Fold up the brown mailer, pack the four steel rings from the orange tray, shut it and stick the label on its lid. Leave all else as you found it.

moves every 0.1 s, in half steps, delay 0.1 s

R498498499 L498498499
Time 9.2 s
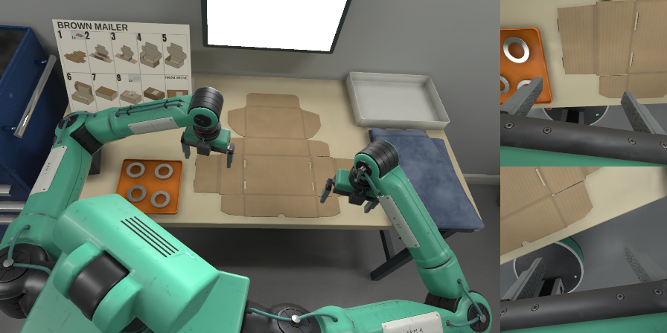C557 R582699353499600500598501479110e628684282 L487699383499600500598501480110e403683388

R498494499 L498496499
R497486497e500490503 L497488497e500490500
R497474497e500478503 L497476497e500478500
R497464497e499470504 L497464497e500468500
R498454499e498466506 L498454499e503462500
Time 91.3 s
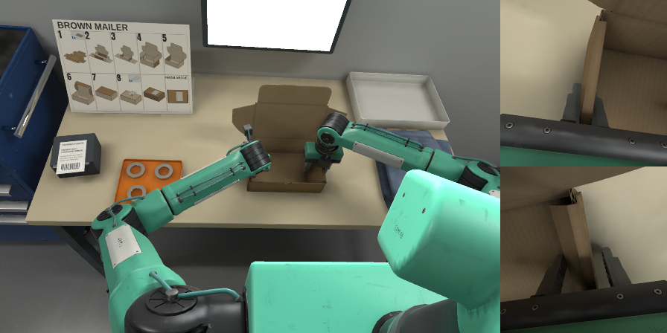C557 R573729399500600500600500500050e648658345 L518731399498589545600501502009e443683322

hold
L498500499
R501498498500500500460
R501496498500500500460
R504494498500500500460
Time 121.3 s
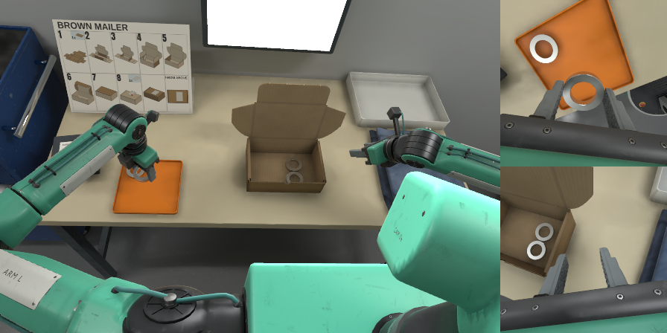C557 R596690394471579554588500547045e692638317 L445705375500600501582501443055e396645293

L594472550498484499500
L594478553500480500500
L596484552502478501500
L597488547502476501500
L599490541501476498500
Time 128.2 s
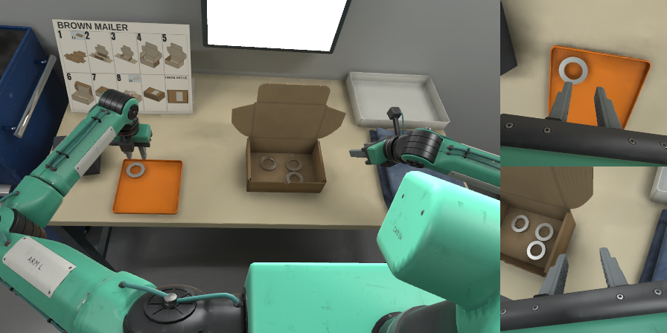C557 R596690394471579554588500547045e692638317 L434712392500600500600500500031e403653303

L501548498
L501568498
L500568497e513520509
L501558498500500500500
L500548497
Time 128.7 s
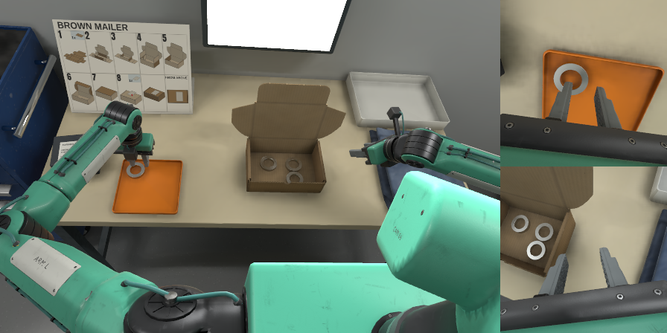C557 R596690395471579554588500547045e692638317 L434724392500600500600500500031e405657304

L500532497
hold
L501502498
hold
hold
hold
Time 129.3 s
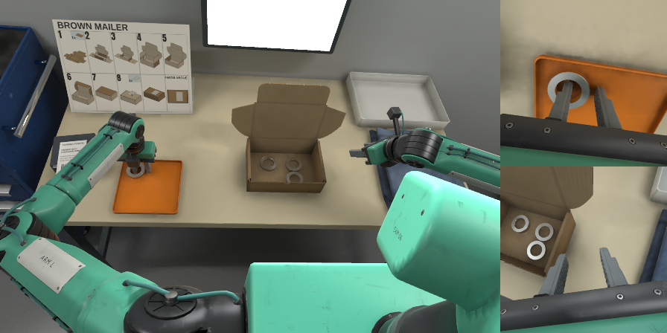C557 R596690394471579554588500547045e692638317 L434732392500600500600500500031e407659304

hold
L504496498
hold
L503498497
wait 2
L501498498500500500469
hold
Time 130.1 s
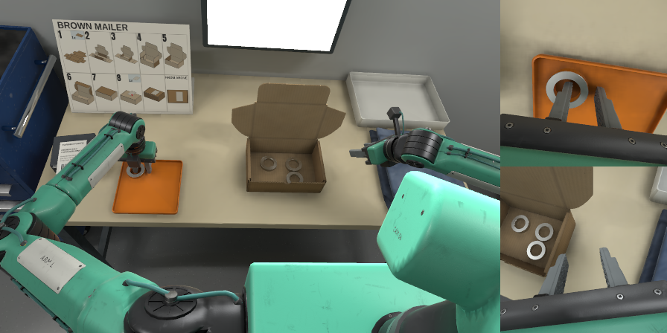C557 R596690394471579554588500547045e692638317 L434732392500600500600500500031e407659304

hold
hold
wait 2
L500494497
L500474497
L501448498
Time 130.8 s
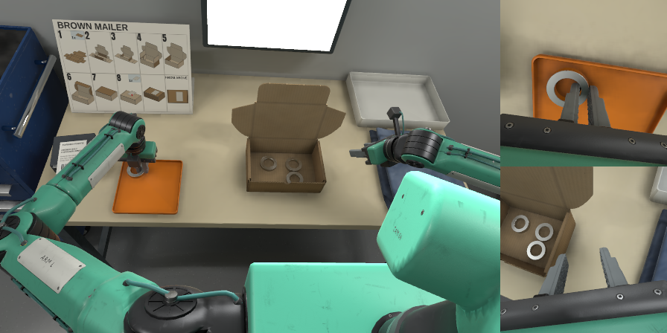C557 R596690394471579554588500547045e692638317 L434732392500600500600500500012e407659304

L508420499
L515406498
L535402496
L556410496
L578430496
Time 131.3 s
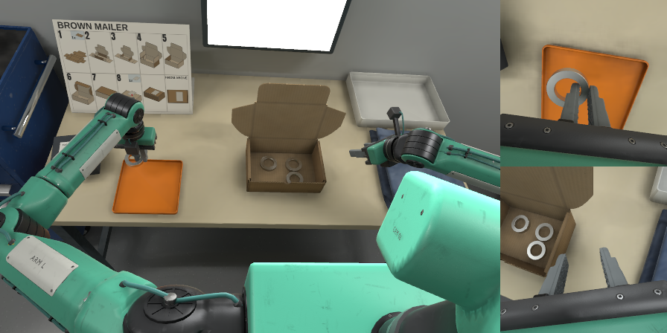C557 R596690394471579554588500547045e692638317 L440710391500600500600500500012e405653305

L595450495
L604468493e533508545
L606476494e537508548
L607482493
L609486491
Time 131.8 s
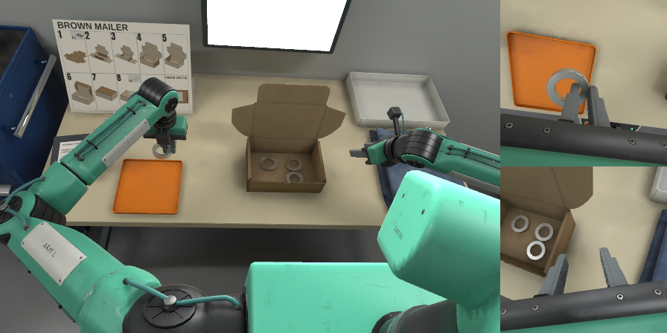C557 R596690395471579554588500547045e692638317 L462700391499600500600501500012e410654314

L607490493
L607494496
L607500496
L607504496
L607506496
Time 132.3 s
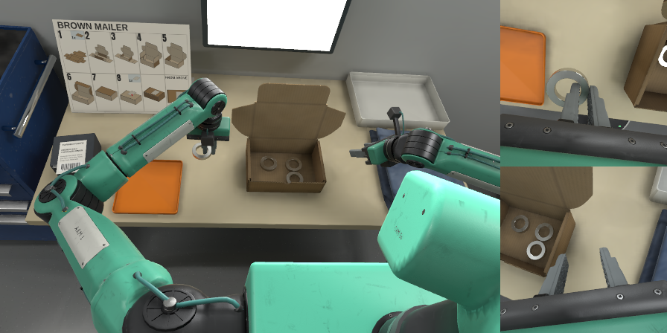C557 R596690394471579554588500547045e692638317 L490699390499600500600501500012e425660326

L607508496
L606510497e577514543
L606514497e579512540
L603526497e582516531
L598538498e582522524
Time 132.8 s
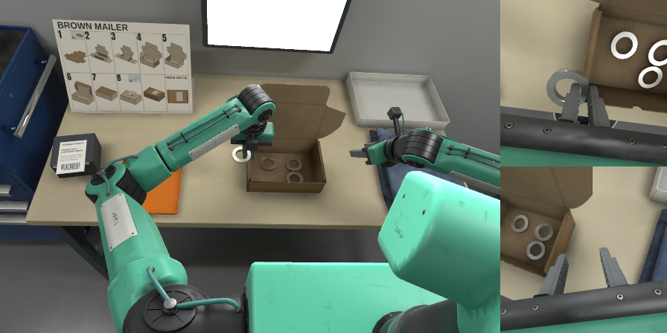C557 R596690394471579554588500547045e692638317 L519702390499600500600501500012e444664337

L588552497e575524515
L575568496
L547584498
L521594497
L504582498
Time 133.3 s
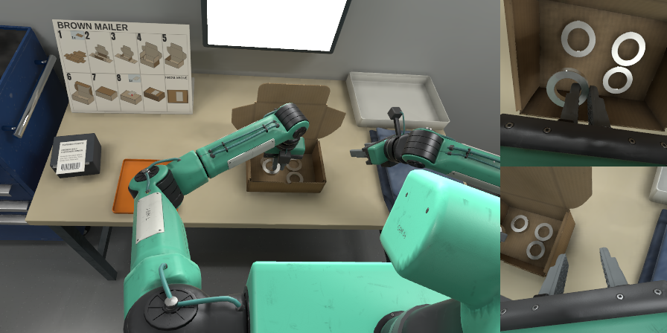C557 R596690395471579554588500547045e692638317 L541718390499600500600501500012e462671340

L497560497
L496528499
L497508497
hold
L497498497
